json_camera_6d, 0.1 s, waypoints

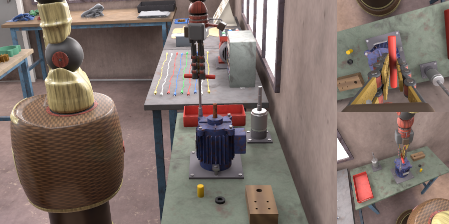R 109 -136 1482, 5 92 39, 28 -39 88, 13. Base. Camera 796, -5 -92 -39
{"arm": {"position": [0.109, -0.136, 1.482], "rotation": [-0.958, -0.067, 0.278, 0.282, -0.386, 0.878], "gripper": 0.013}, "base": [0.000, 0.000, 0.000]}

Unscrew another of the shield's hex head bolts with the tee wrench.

{"arm": {"position": [0.109, -0.136, 1.483], "rotation": [-0.970, -0.049, 0.238, 0.238, -0.386, 0.891], "gripper": 0.000}, "base": [0.001, 0.000, 0.000]}
